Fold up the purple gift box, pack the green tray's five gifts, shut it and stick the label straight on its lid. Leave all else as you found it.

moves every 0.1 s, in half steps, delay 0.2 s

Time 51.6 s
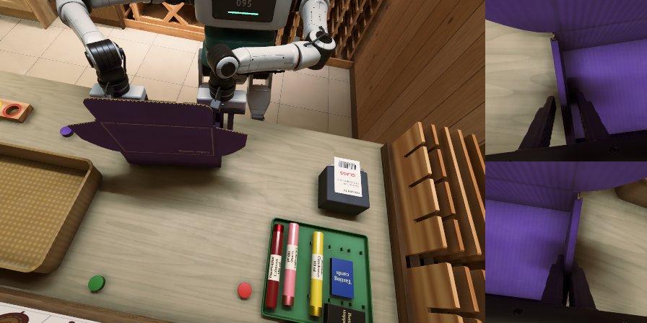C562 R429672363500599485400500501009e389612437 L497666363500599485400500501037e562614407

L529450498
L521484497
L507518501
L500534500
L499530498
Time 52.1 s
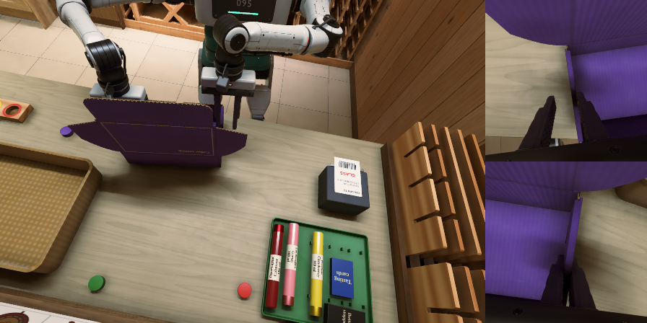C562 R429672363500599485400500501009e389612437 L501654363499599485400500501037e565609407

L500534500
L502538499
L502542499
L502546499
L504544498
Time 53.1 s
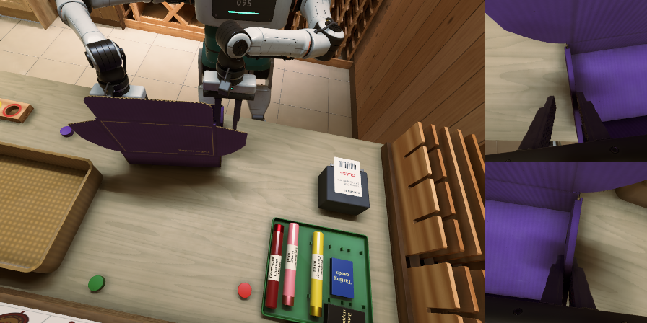C562 R429672363500599485400500501009e389612437 L501656363498599485400498501037e565609407

hold
hold
hold
hold
L528478517496500505494e553484501
R503500501 L560458533491500509506e604464507
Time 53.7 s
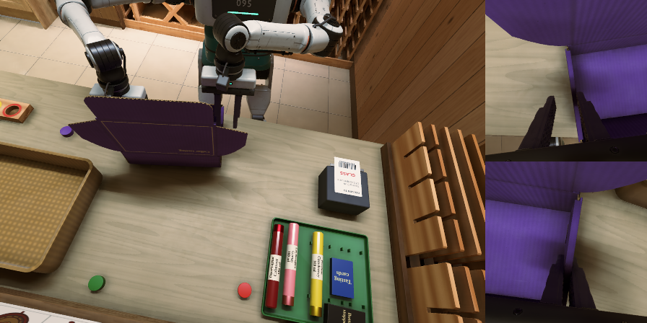C562 R429672363500599485400500501009e389612436 L501652363500599485400500501037e564607408

R519484501 L583460534491498509500e620472514
R539466501 L591474528495498507500e614490520
R560468501 L596484520497500506500e606508522
R574484505 L598488517496500505500e600512527
R578494505 L599490514496500505500
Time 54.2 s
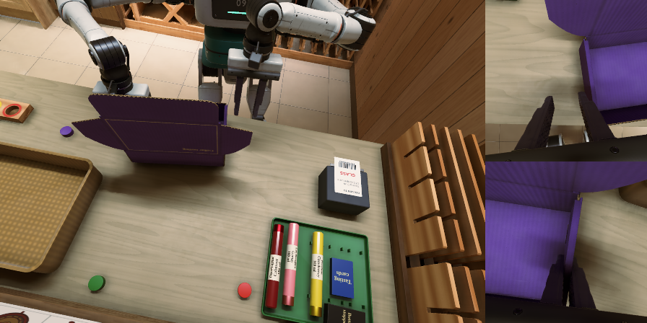C562 R435668363499599485400500501009e392609433 L519644369493597478400493501043e593603411

R578496505e534484470 L599490514497500504500
R579496507 L597492515497500504500
R578496505 L597490515496500505500
R581496506 L597490515496500505500
R581496506 L597490515497500504500
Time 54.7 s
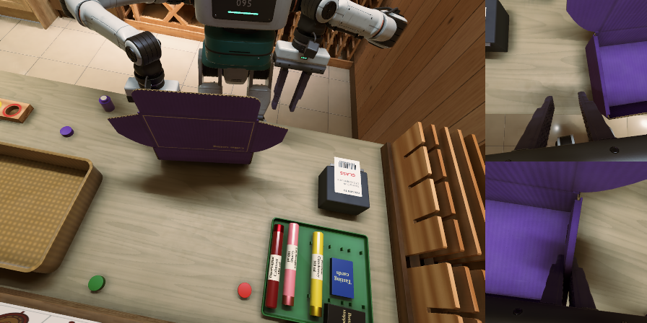C562 R456666365499599485400499501009e402606424 L546641373488596473401488502043e618608423

R578496505 L598490512496500502500
R578496505 L598490512495498503500
R578496505498502496500 L597490515496498505500
R574496505 L590490514497500504500
R545498503 L555494509498500501500
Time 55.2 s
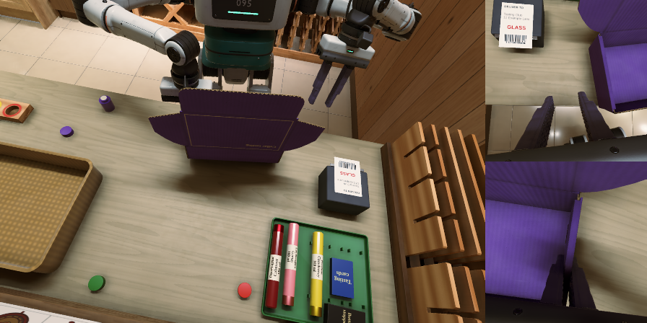C562 R478666366499599486400499501009e416604415 L573638377484593468401484502043e636613442

L517500502
R499500498
hold
hold
hold
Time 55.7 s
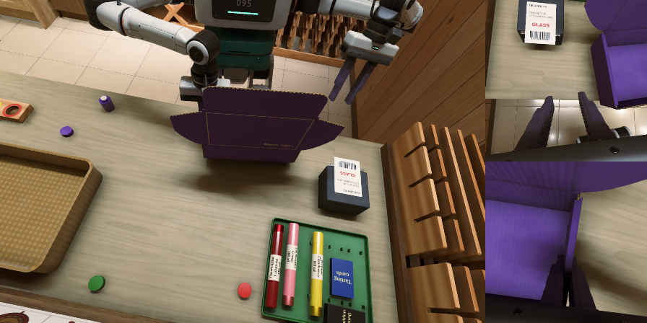C562 R486665367500599485400500502009e420603413 L583637378483593467402483502043e639614446

B504500496
B514500484
B529499467
R496504497502500499500 L497502495 B543498451
B552497441
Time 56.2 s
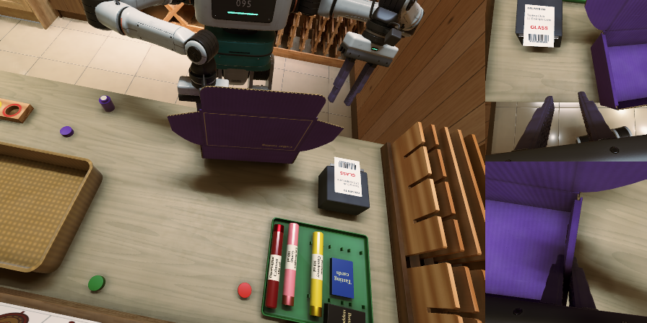C562 R482665364499599484400500505009e416603412 L579637373482593467402483505043e636614434

B556497436
R500498500 L497500499 B555497436
B550497442
B541498453
L502498504 B528499468
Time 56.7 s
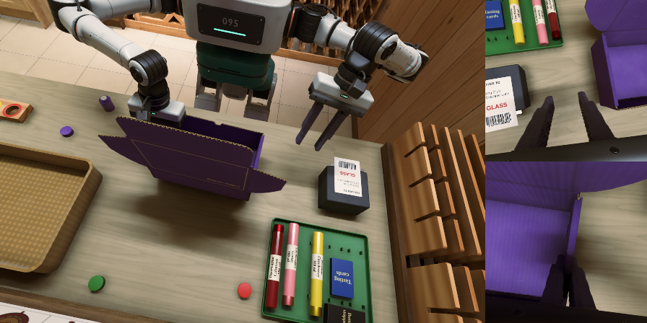C562 R449666345496599486404500528009e396603407 L546637331475593473405483527043e615614377

L505498504 B512500485
R505496502 L506498503
L505496504
hold
hold
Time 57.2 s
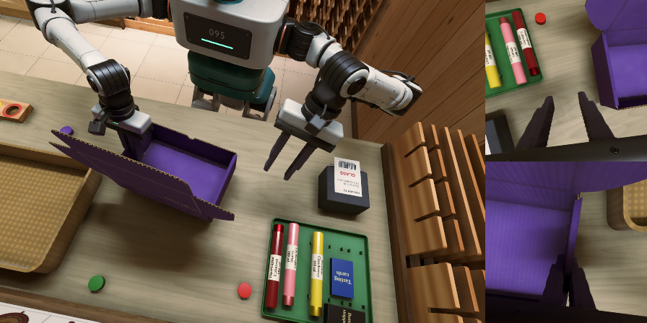C562 R438665341495599486406500535009e392603406 L533637319473593475408483535043e608614364

hold
hold
R491502480499498498500 L509512450505496493492
R484508459499496498500 L518524396508490486500
R485522456 L521532377511488483500
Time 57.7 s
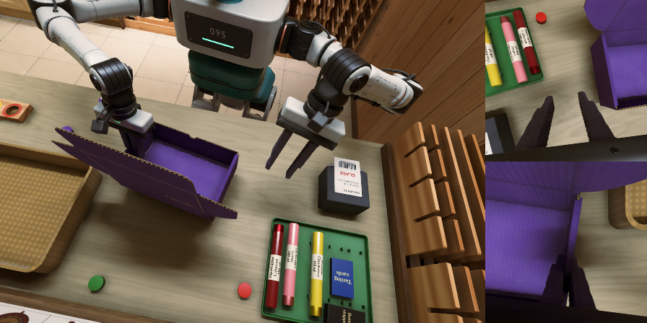C562 R437665340495599486406500535009e392604406 L534638315475594476407484533043e606613363

R488530470498498501500 L522530378510488481500
R494526485 L522528387506488483500
R497524495 L522532394505490484500
R502522499 L528552405504492486500
R501524502499500498500 L534576417501494490500
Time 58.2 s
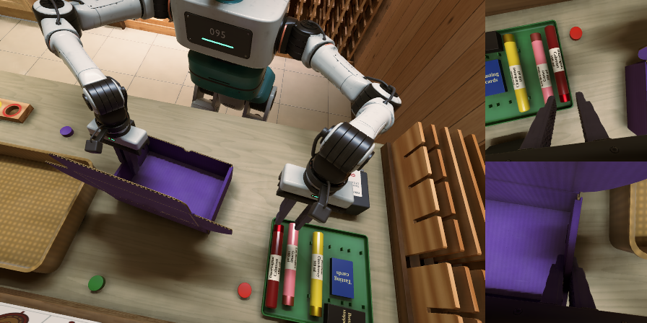C562 R434672332495599486406500533009e394607403 L539646284492598485403496523035e584610350

R501532502 L533576440499496494497
R499544503 L524556464
R499554503 L511532483
R499564503
R499548503504500500500 L499506494
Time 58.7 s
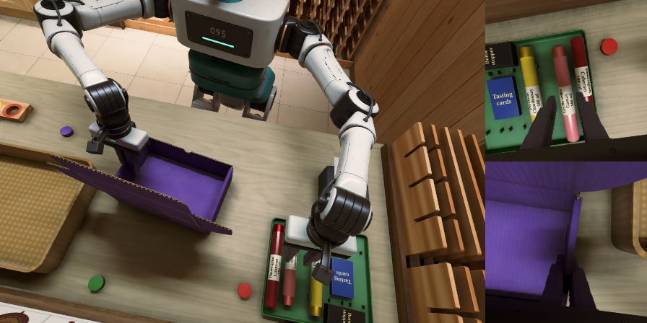C562 R434673332495599484406501533009e394608403 L546661271497599486402500520031e575614347

R500518504506500499527
R500510504 L498504496
R500508504
hold
hold
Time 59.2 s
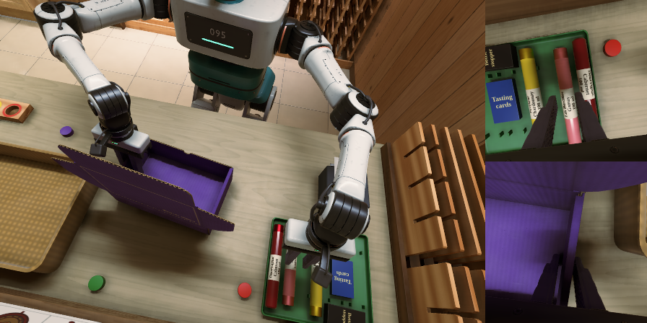C562 R434676332495599485406500533034e394609403 L546662270497599486402500520032e576614347

R500500500500500500500
hold
hold
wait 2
R502464499
R502430499
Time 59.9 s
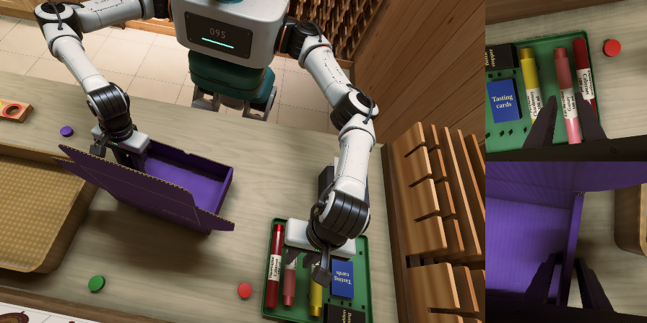C562 R434676332495599486406500533036e394609403 L546662270497599485402500520032e576614347

R502416499
R498422501
R486432503
R474450507
R481486506
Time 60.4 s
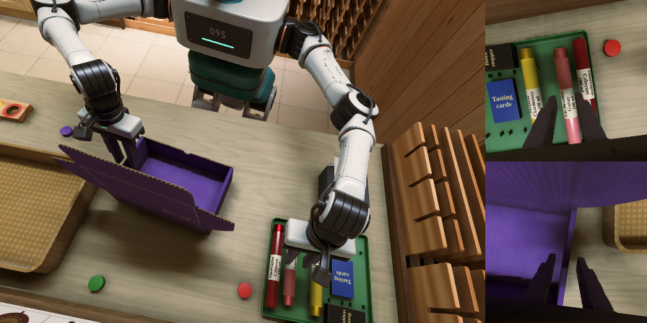C562 R433656333495599486406500533036e395601404 L546662270497599485402500520032e576614347

R492516502
R498532501
R500530500
R498532501
R498532501
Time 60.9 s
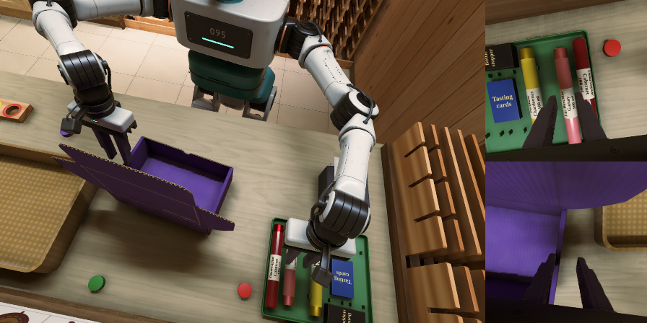C562 R431656333496599485406501533036e393601406 L546662270497599485402500520032e576614347

R498534501
R496538502
R496540502
R496534502
R496504502
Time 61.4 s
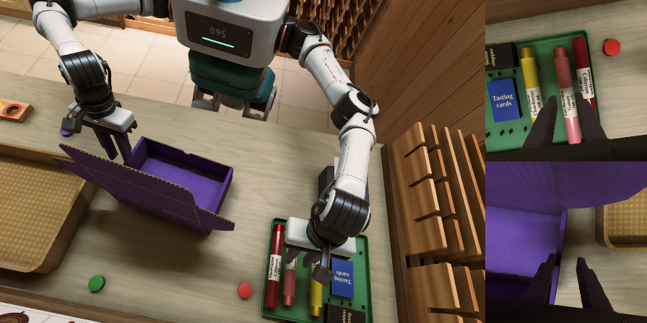C562 R431656333497599484406503533036e393602406 L546662271497599485402500520032e576614347

R498474501
R500468500
R501478502
hold
hold
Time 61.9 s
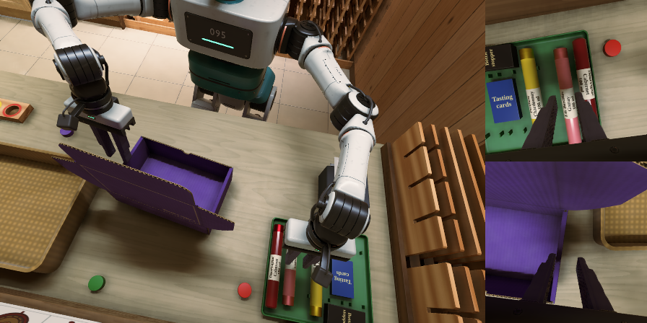C562 R431652334496599486406500533036e394599405 L546662270497599485402500520032e576614347

L504520503500498500507
L506540506500496500500
L505550504
L501548502
L500536500
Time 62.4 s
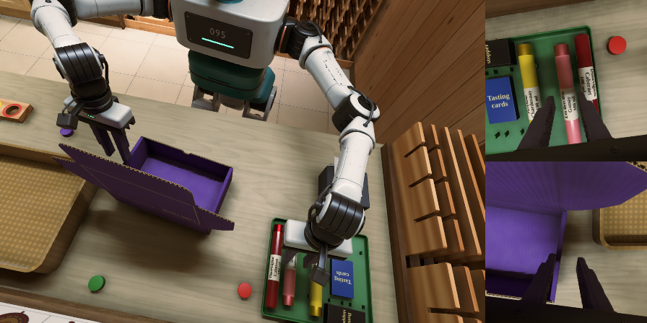C562 R431652334495599486406500533036e394599405 L546669271498599485402500518039e579618348

L502522499
L500510500
hold
hold
L500500500500500500462
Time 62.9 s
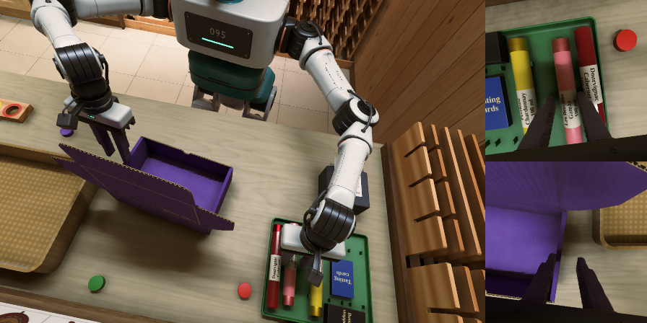C562 R431652334495599486406500533036e394599405 L547674271497599485402500518039e580620348

hold
hold
hold
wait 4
R479486507499500494540 L492452507
R459472513496500489540e465494535 L485402515500502500500
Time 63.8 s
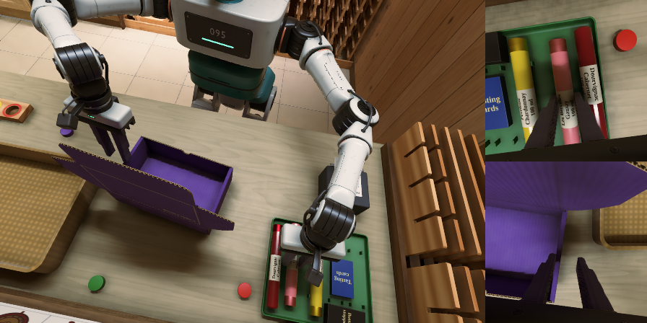C562 R431652334495599486406500533036e394599405 L547674271498599485402500518028e580620348

R449466519495500487540 L480382529497512499500
R451466518495498487540 L479400541496524497500
R453466514496496489540 L481430552494536497500
R454466512494490489540 L477456563493546495500
R459470504493474495520 L481476565492548493500
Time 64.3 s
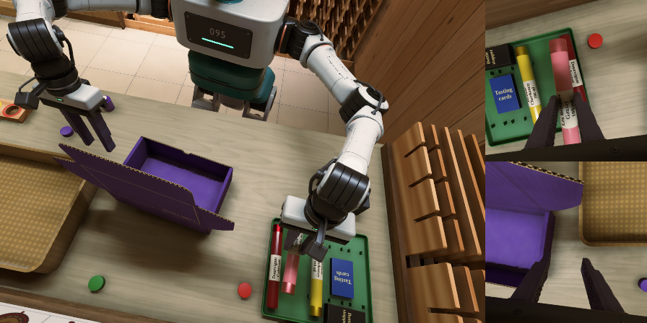C562 R420644337506598482406511532064e386599414 L542651278497598483405502530028e581612349

R465474494491460500500 L480488563493550495500
R474482487489452504500 L480494563493550495500
R482486485488450507500 L477496563493550495500
R487488484490450510500 L471498559493550495500
R491490484490452510500 L466500558493550495500e520500512
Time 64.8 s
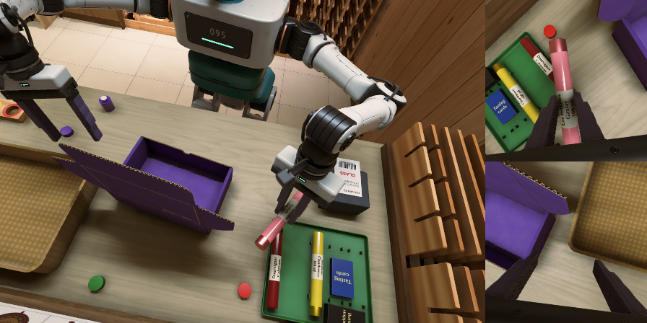C562 R410637336515596477401514494095e382600419 L536645297492597475432513572028e595613355

R495494482490452510500 L455500555493550495500e507496505
R494494481490450510500 L438498550493550495500
R494494481490450510500 L417500539493548495500
R497494481488450511500 L398504531493544495500
R497494481488452511500 L386504522494540497500
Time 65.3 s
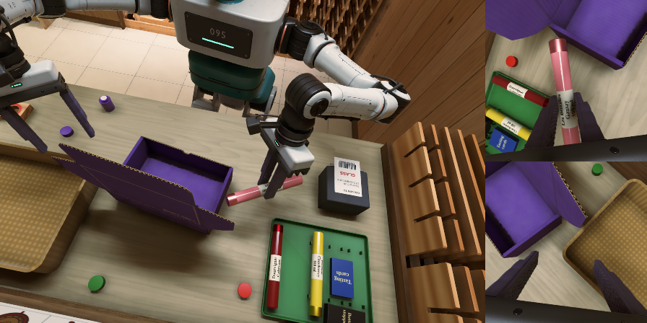C562 R408634331517595475414502449095e384600416 L521645311485595473473523594028e594612355

R495494482490452510500 L382504515494536497500
R497494481490450510500 L381504513494534497500
R497496481489450513500 L381504513494536497500
R497494481489452513500 L382506510492536498500
R498494483490456510500 L385516506493532499500
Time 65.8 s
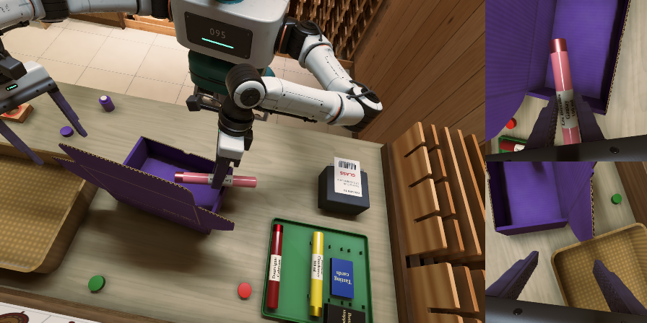C562 R407633326519595474448487416095e387600412 L489647316480594474509528596028e571611347

R497496490494472506500 L397540500493528499500
L416566489495522498500
L449590478497514499500
R502500499 L477600471
L496580480499500503500
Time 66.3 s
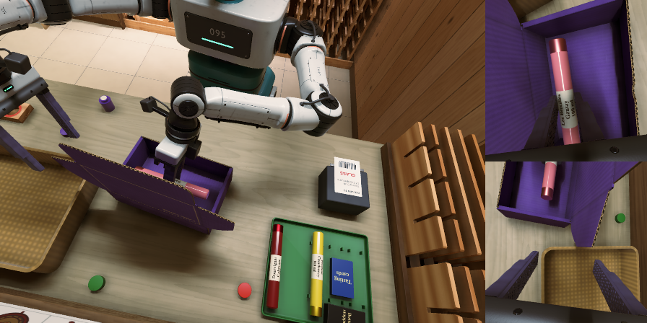C562 R406632324520594474468481407095e389600410 L464661315477594475532532589028e552616345

L501548493
L502524499
L502514499500498500510
L502508499500500500507
L502502499500500500500
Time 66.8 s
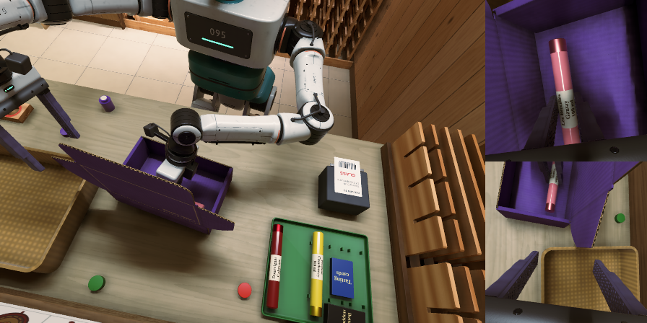C562 R407632324520594474467481407095e389600410 L463674312476594475531532589028e552622345

hold
hold
hold
hold
hold
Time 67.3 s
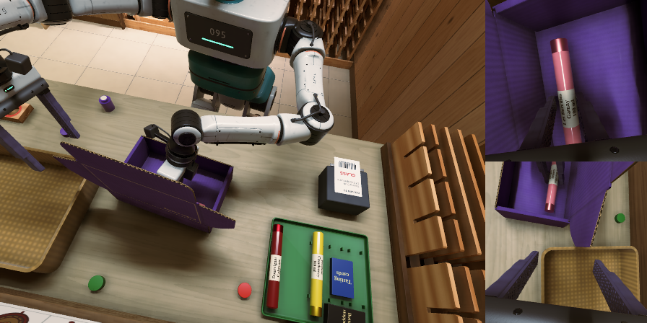C562 R407632324520594474467481407095e389600410 L463674312475594475531533589035e552622345

hold
hold
L503502501
hold
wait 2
L510454510
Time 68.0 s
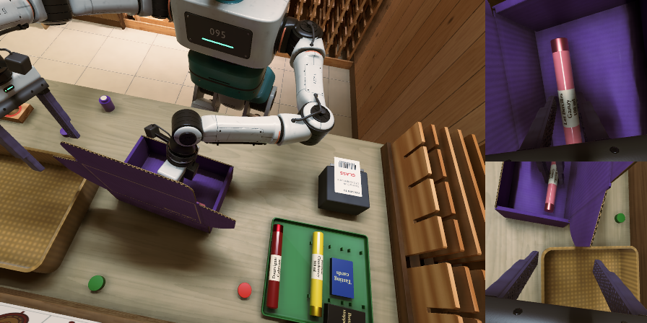C562 R406632324520594474467481407095e389600410 L463674312475593474531533589035e553623345

L521406521500498500504
L537388521501494502500
L559404516503488501500
L587432505505478502500
L608460497506468503500
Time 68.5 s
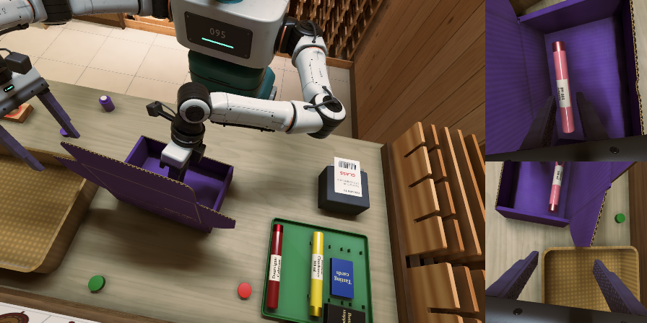C562 R406632324520594474467481407095e389600410 L472653316476593474527532591035e559613345

L619478492507464505500
L620488491509464504500e594498521
L622494490508462502500
L621494488508462502500
L614494483509460504500
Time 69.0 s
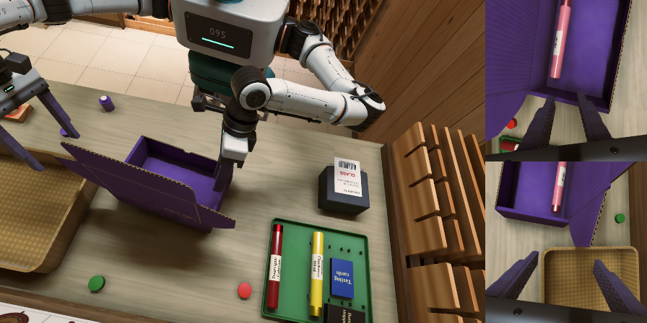C562 R407632324520594474467481407095e389600410 L503647314481594472494527596039e584612350

L605496474509456504500
L582498466511452503500
L556500456511450503500
L536500448509450504500
L522500445509450504500
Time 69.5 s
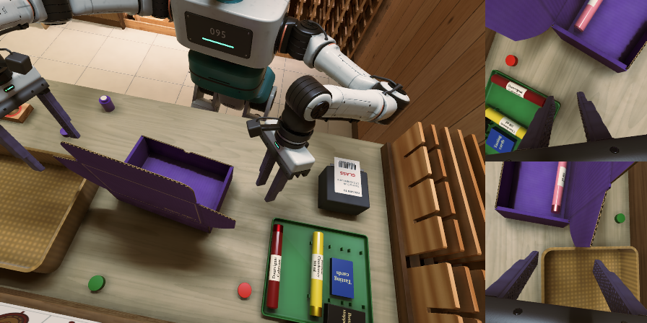C562 R407632324520594474467481407095e389600410 L528646306488596475453517587039e596613356

L512502443509448504500
L502504442507450505500
L498504439507450505500
L497506437507450505500
L498512435507450505500
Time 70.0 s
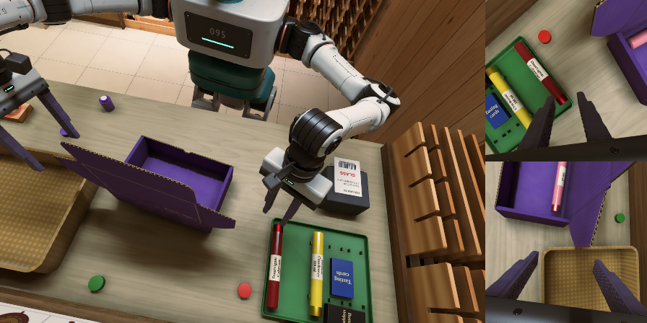C562 R407632324520594474467481407095e389600410 L531646290494598480417507556039e585611351

L502522433506452503500
L509546433505460504500
L516566438504470503500
L519562455501484502500
L513544474
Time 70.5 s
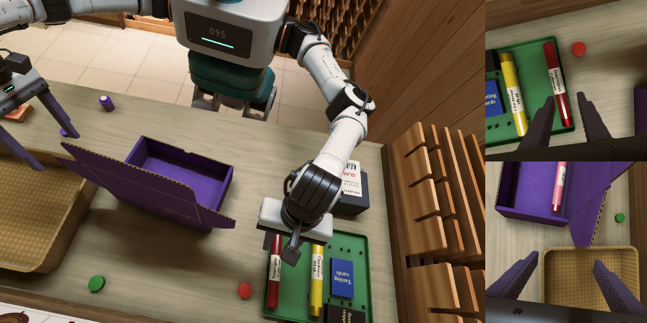C562 R406632324520594474467481407095e389600410 L533656273497599486402500519039e568611346

L509522488497500499500
hold
hold
hold
L501518502500498500500
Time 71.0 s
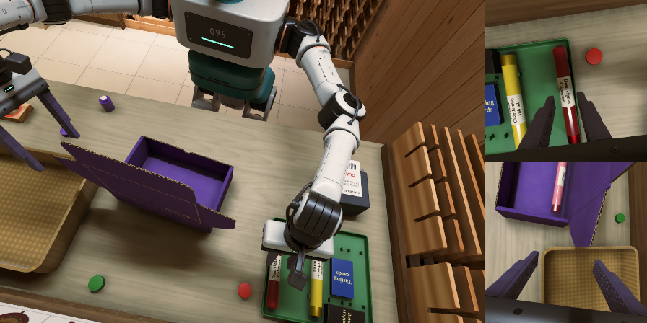C562 R406632324520594474467481407095e389600410 L535662270497599486401500517039e567613346

L502534504500496500500
R500500500 L503540501
L500534500
L500526500
L502516499
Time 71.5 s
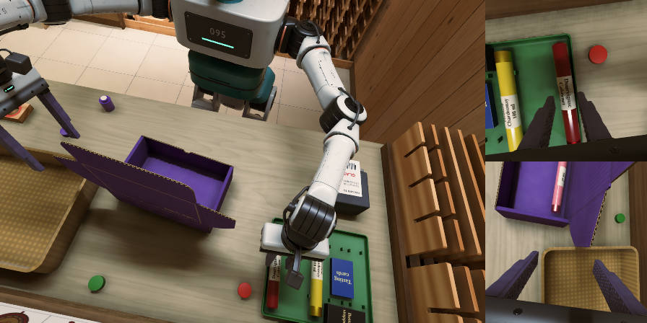C562 R407632324520594474467481407095e389600410 L535670270498599486401500515039e570617346

L508508498
L514502497
L519500497
L519500497
L514500497
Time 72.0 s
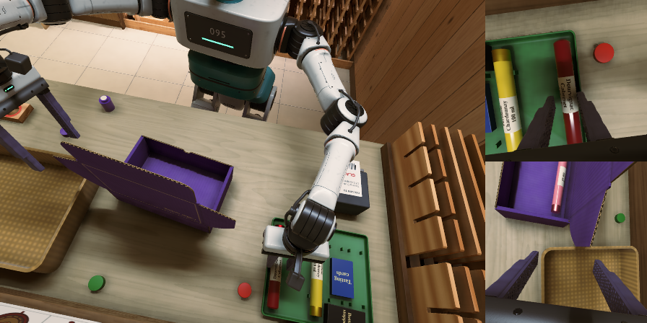C562 R406632324520594474467481407095e389600410 L538672270498599486401500515039e572619346

L511502499
L504510500
L502518499
L500514500
hold
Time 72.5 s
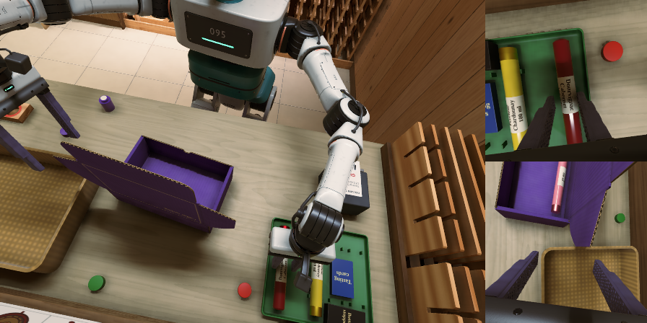C562 R406632324520594474467481407095e389600410 L540674269498599486401500515039e573620346

hold
L500500500500500500462
hold
hold
hold
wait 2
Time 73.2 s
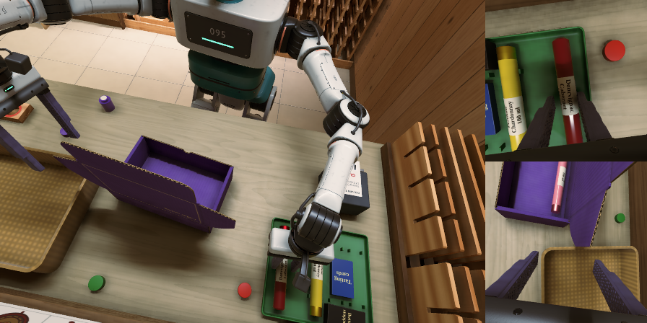C562 R406632324520594474467481407095e389600410 L540675269498599485401500515028e573620346

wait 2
L492448507
L486396517500502500500
L481376536497514499500
L482396551497530499500
L486430562497542499500
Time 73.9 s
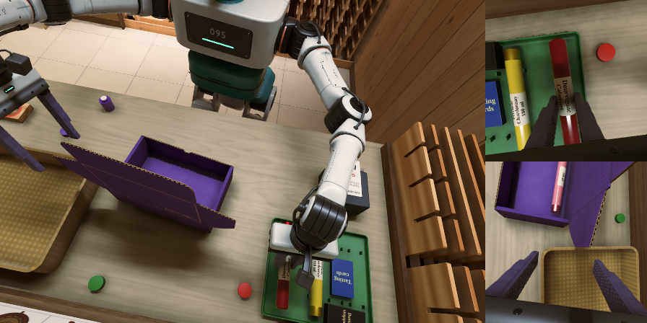C562 R406632324520594474467481407095e389600410 L538660272497599485401500517028e574612347

L489462570498550496500
L492482573498554496500
L491490571499556498500
L489496570499556498500
L484498570498556496500
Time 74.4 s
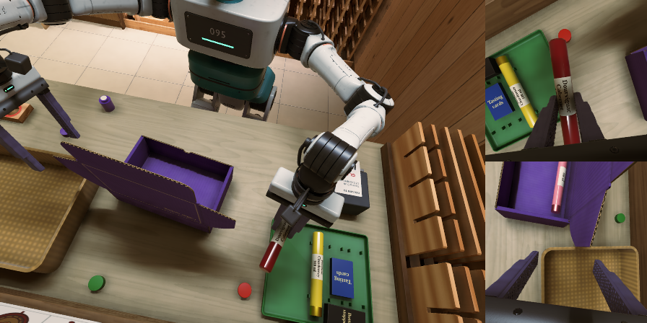C562 R406632324520594474467481407095e389600410 L535646288494598483415504553028e585611350

L476498568496556497500
L463498566497554499500e516498509
L444502560499554498500
L423502554498554496500
L398504543496550497500
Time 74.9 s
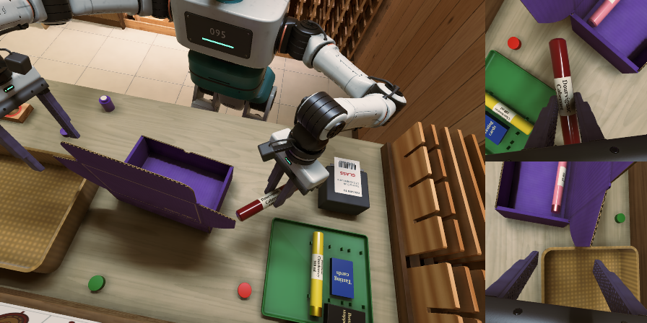C562 R407632324520594474467481407095e389600410 L528645308487598485457509590028e593612354

L381504533497544499500
L376504527497542499500
L375504526497540499500
L374506524497538499500
L376512523496538500500
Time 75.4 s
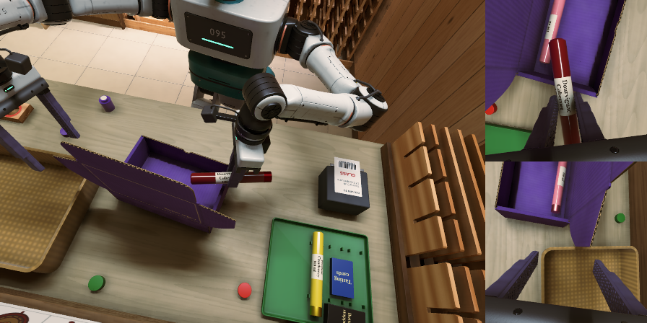C562 R406632324520594474467481407095e389600410 L498647318484598489501511599028e572611347

L387536519496534500500
L405564514497528499500
L441594501498518501500
L476610490
L497586490
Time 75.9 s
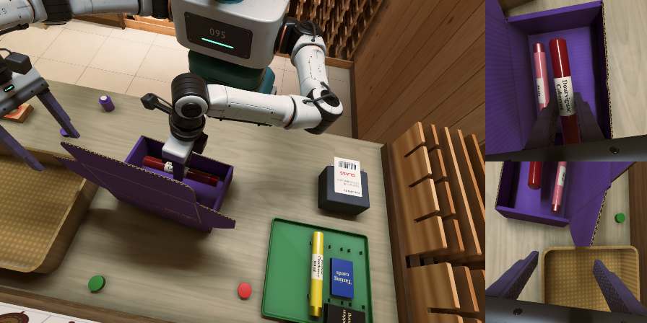C562 R406632324520594474467481407095e389600410 L468657324483598492532513594028e549615345

L503550496
L502524499
L503516501500500500510
L502506499500500500507
L500502500
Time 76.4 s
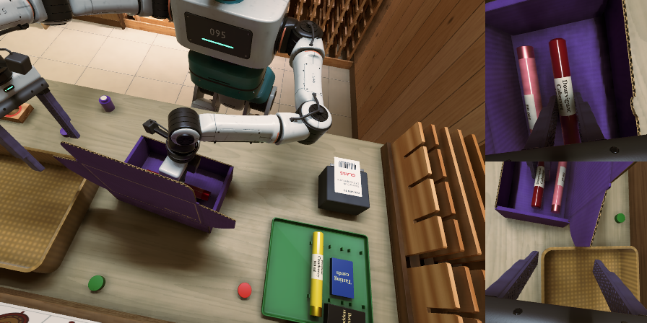C562 R406632324520594474467481407095e389600410 L467674322482598492533514593028e551622345

L500500500
hold
hold
hold
hold
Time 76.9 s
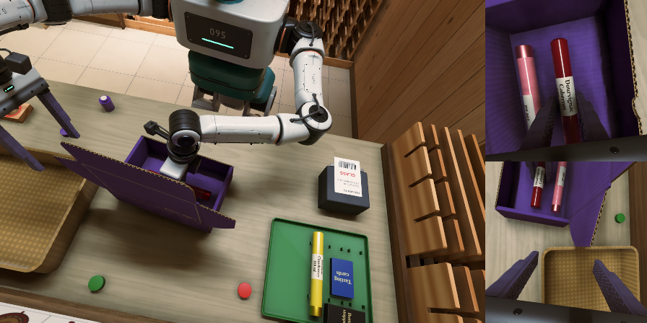C562 R406632324520594474467481407095e389600410 L467675322482598492533514593035e551622345

hold
hold
L506450503
L516402505500498500508
L534388504501494502500
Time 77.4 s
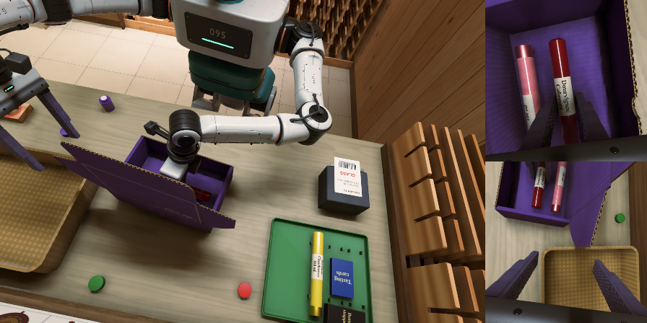C562 R406632324520594474467481407095e389600410 L467674322482598492533514594035e551621345

L556404499501486502500
L583434489499476503500
L604460481500468504500
L614480478503466505500
L615490477503464505500
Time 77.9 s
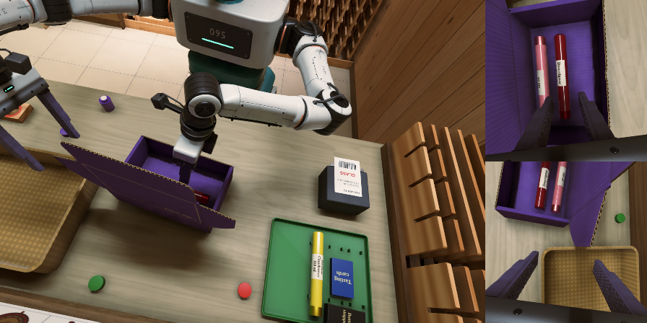C562 R406632324520594474467481407095e389600410 L482649321480597489519515597043e566611346

L615494477502464504500
L615494477502464504500
L615494473501460506500
L613494465501456506500
L598496455503454505500
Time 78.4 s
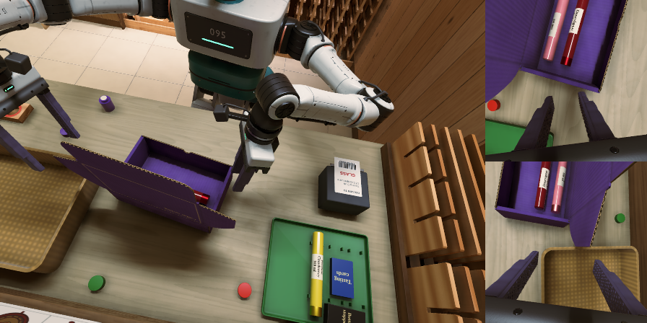C562 R406632324520594474467481407095e389600410 L514646315480596483484514598043e593614354

L584498445503452505500e536496524
L568500437501450506500
L557500434499448507500
L547502433499450507500
L544502430499450507500
